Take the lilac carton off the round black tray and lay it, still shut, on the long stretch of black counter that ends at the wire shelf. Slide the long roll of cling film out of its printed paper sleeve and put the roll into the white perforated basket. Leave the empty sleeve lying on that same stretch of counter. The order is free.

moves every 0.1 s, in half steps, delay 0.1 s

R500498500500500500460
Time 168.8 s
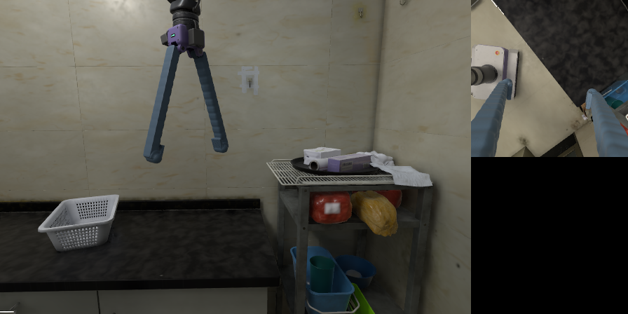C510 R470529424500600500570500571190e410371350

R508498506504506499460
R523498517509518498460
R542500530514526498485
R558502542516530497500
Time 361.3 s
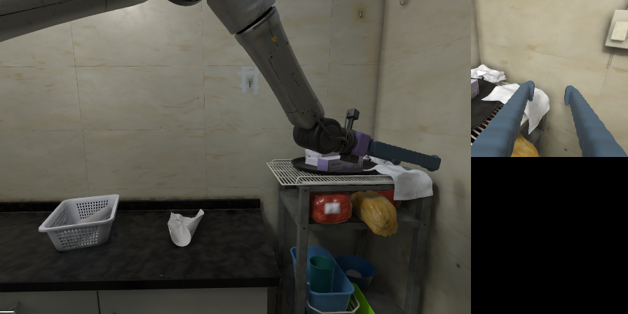C510 R639537452588524541542500409081e481438368

R413472565498496504500
R404482570497494505500
R401494575497492505500
R400494574497492505500
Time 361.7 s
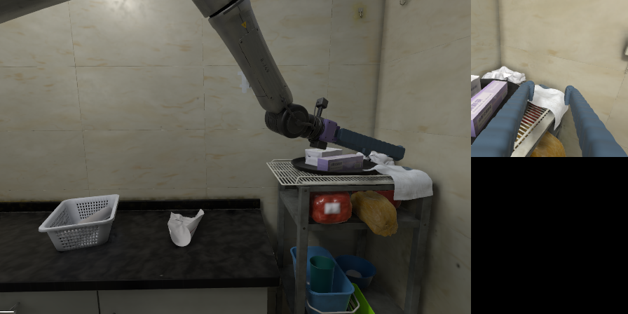C510 R617532469585528544546500411081e467425376

R400494574495492507500
R401496573497492508500
R407494570498492507500
R415494566497492505500
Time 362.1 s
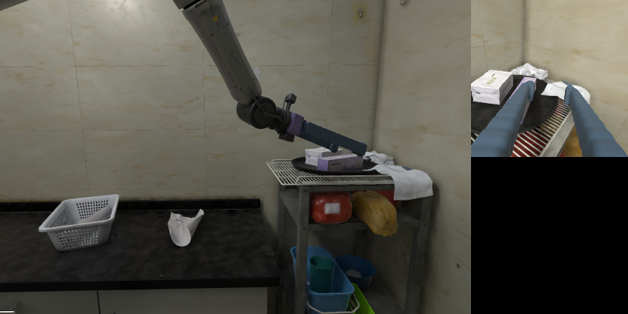C510 R598531482582532548550500414081e458420381

R427496556497492505500
R439494543498494504500
R460496530498496504500
R473498521
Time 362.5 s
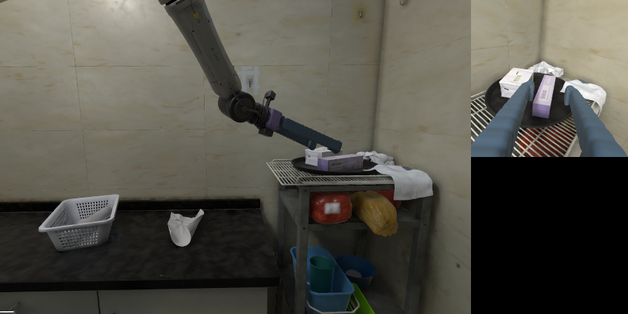C510 R583531493579535550554500416081e450416386

R485496510
R497498503500498500500
hold
hold
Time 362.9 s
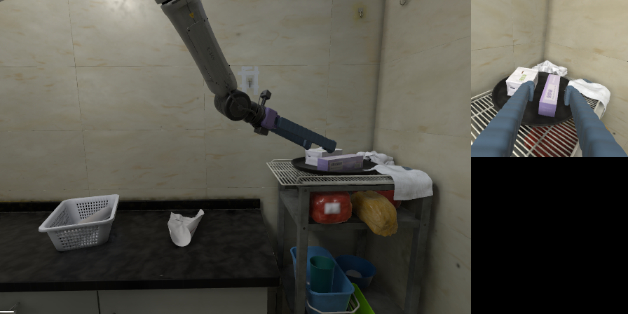C510 R581531496578536551554500416081e447415387

R511514506500504500500
R525532513500508500500
R534550521500512500500
R537552521500514500500
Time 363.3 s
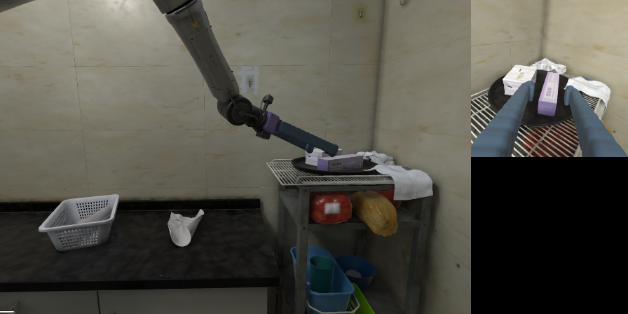C510 R585536498580536548551500414081e449419389

R534546521500510500500
R530540516502506499500
R526528509502502499500
R518522508
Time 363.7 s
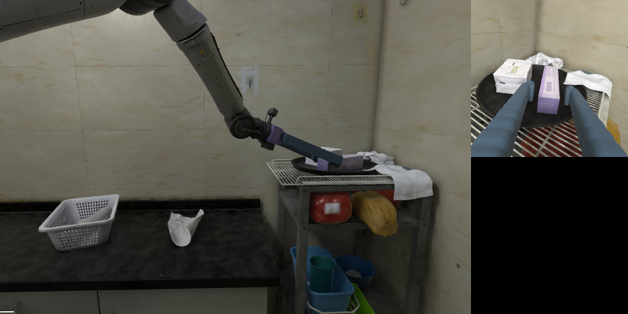C510 R592546501583536542545500411081e452432397

R510510505
hold
hold
hold
R502498499500500500468
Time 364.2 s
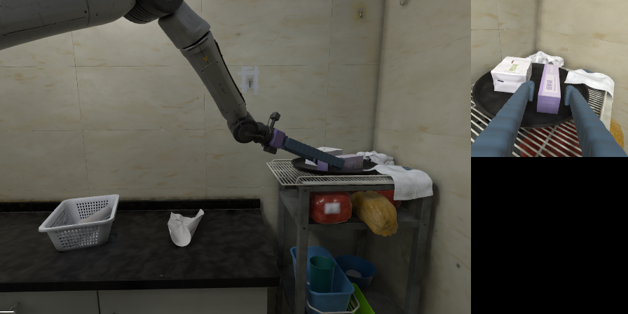C510 R594548503583536543546500411081e454436398

hold
R500498500
hold
hold
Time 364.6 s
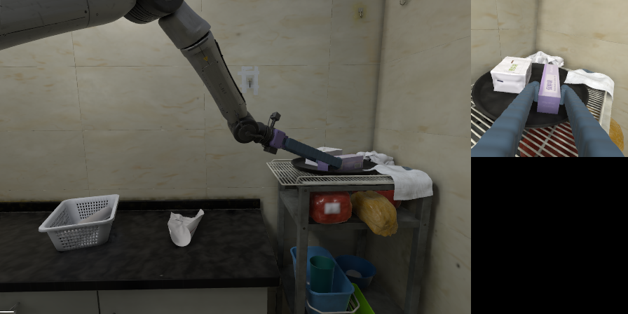C510 R594548502583536542546500411052e454436398

R500498500500500500496
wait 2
R496474498
R492446497
R485414492
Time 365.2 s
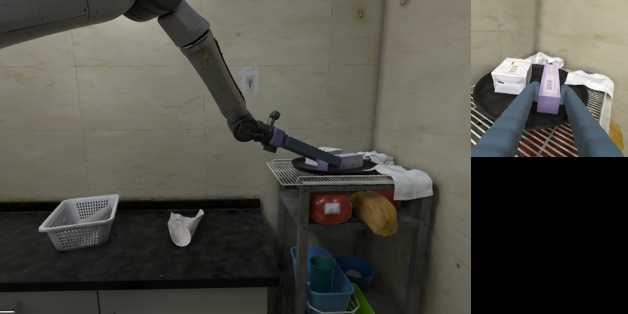C510 R593543502583536543546500411051e453432397

R474398488500498500500
R443406483500490500500
R411428477500484500500
R390462471500480500500
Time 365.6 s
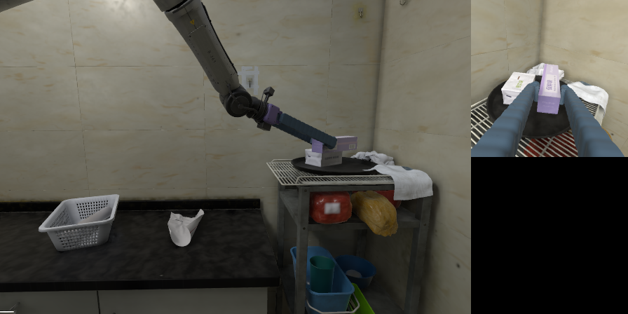C510 R584526499581536547550500413051e447418391

R379490470500476500500
R374502471500474500500
R374504471500474503500
R374502471500472503500
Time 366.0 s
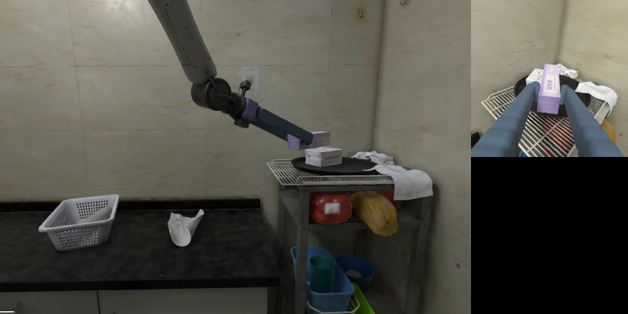C510 R557523493572535560564500423051e439402381

R374500471498472501500
R373502473498472501500
R373502473500472503500
R373502473501472502500
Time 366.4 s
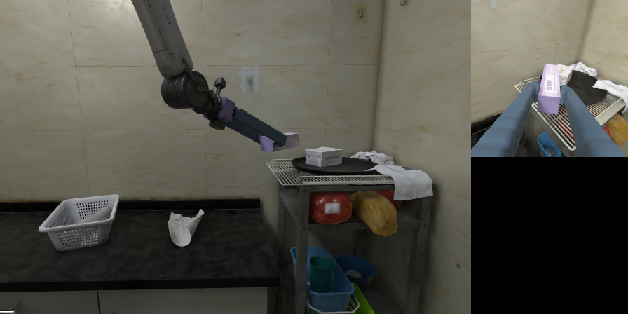C510 R530524486559536572578499437051e433393372

R373504473501472502500
R374514474498472501500
R380524475498472501500
R402558479501476502500
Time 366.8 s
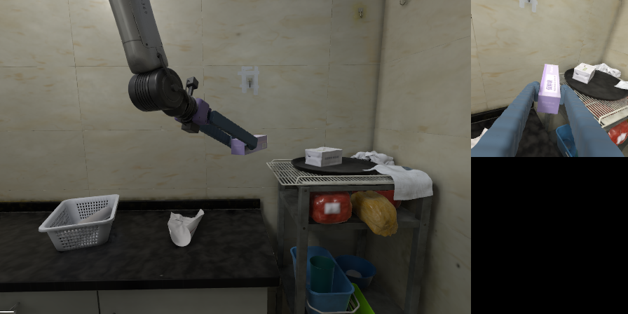C510 R503526480545536582588499453051e430387366

R430592487501482502500
R464614495501490502500
R485616498
R499616498
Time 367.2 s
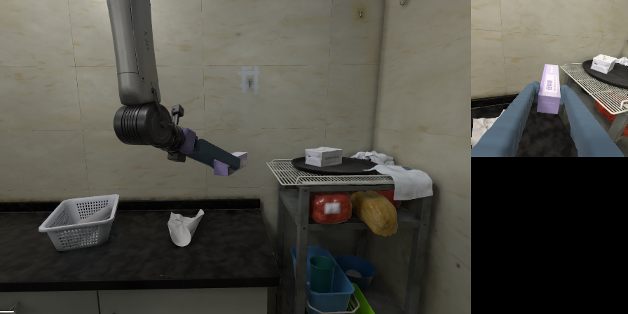C510 R490549477536535586592500462051e444404378

R502616499
R500616500
R500618500
R500620500
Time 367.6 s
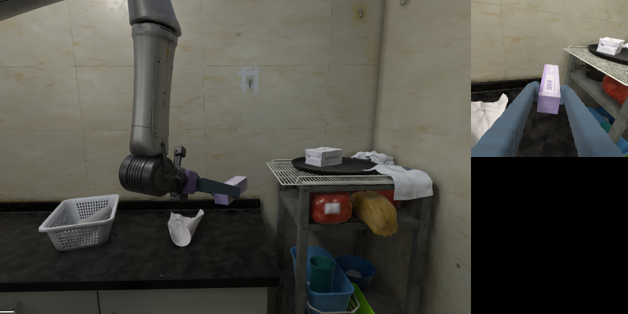C510 R490572477535536586593500462051e455423388

R499618498
R499608498
R499594498
R499574498
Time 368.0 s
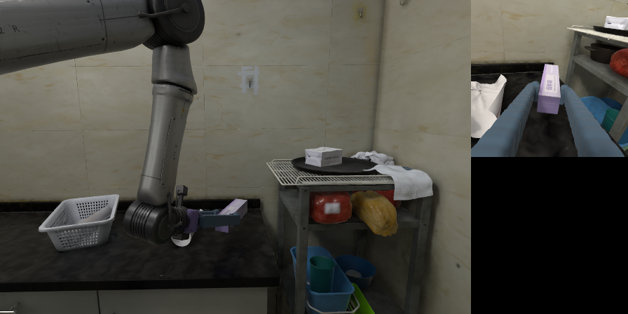C510 R490597478535535587593500462051e464450398

R499556498
R499540498
R500532500
R500522500
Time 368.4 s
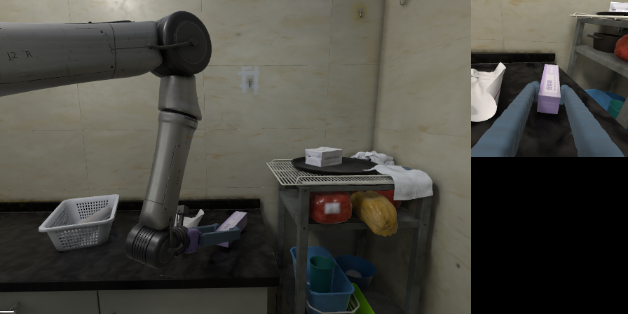C510 R490610477535536586592500462051e467465401

hold
hold
hold
R500498500500500500539
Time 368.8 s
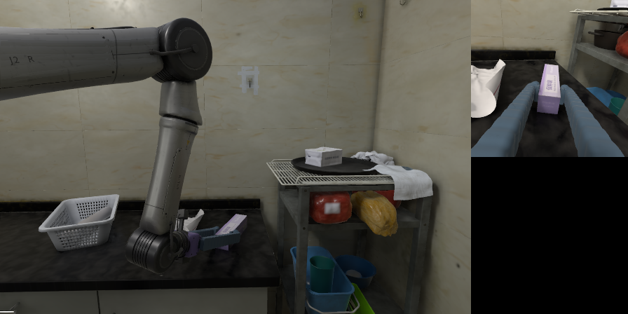C510 R490612478535536586592500462051e467468402

hold
hold
hold
hold
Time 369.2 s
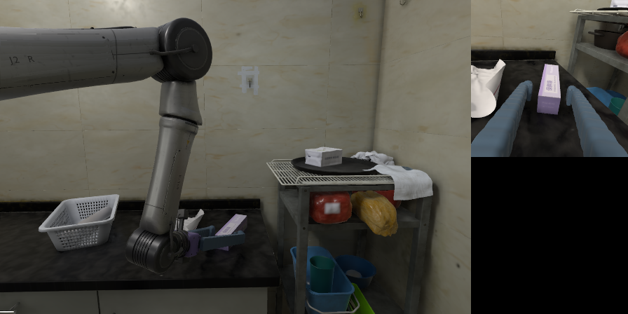C510 R490612478535536586592500462091e467467402

hold
R499486496
R496466490
R495440485
R494416484496498501500
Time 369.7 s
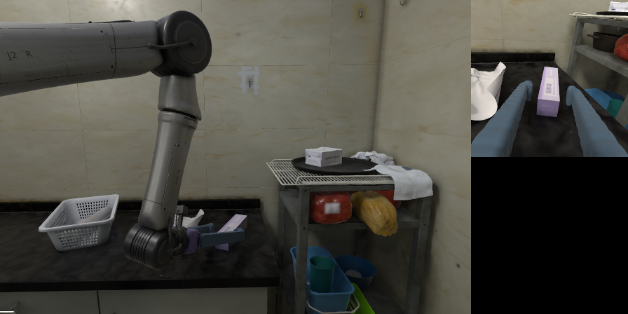C510 R490605476536536586592500462091e467461400

R495406488493498504500
R495408491490500504500
R495418494488500505500
R496426495488500505500
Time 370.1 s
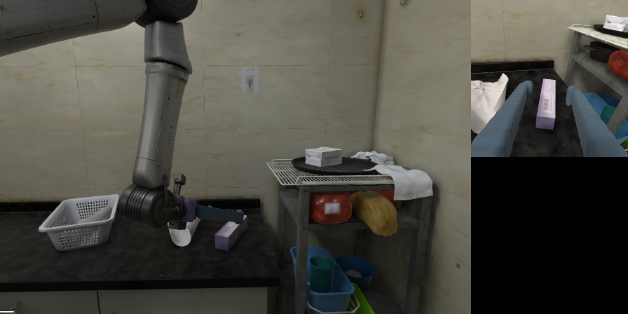C510 R489588474535542584593500462091e461440394

R499434493491500505500
R500448497493500504500
R500464497
R499482498
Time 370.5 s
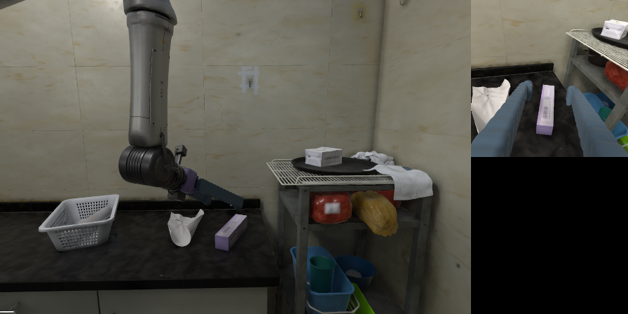C510 R488576473533548581592500462091e452418386

R500494500
hold
hold
hold
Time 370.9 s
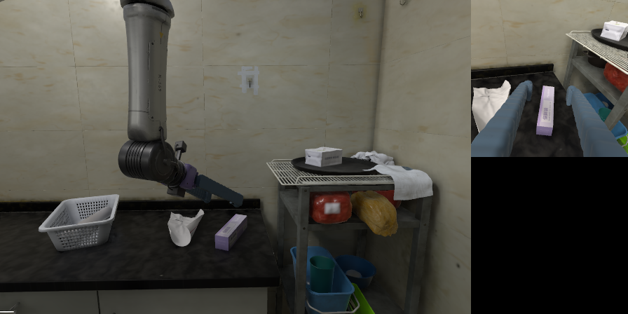C510 R488574473533548581592500462091e450415385

hold
hold
hold
hold
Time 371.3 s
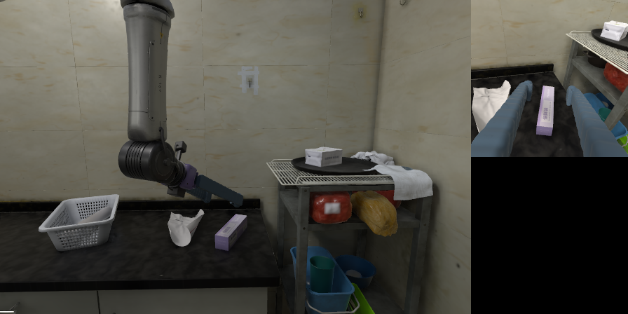C510 R488574473533548581592500462091e451416385

hold
hold
hold
hold
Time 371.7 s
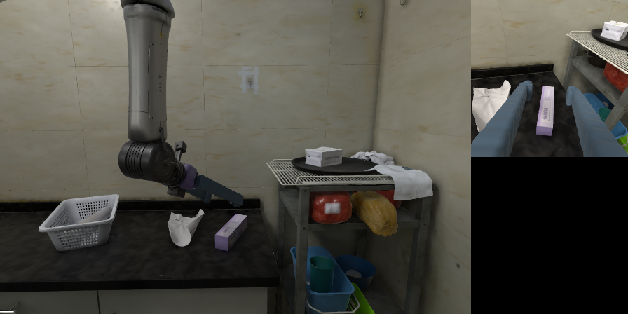C510 R488574473533548581592500462091e451416385

done
